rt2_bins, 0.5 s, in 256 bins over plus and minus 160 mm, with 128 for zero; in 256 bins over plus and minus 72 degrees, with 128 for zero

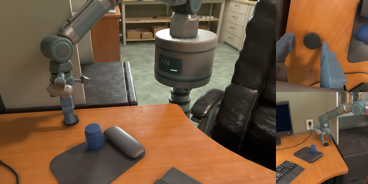R 782 -31 31, 5 7 -100, 57 82 8, 74. Camera 1096 528 468, -68 -55 -48, -63 78 -1

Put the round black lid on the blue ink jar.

0 128 128 117 128 128 128 45
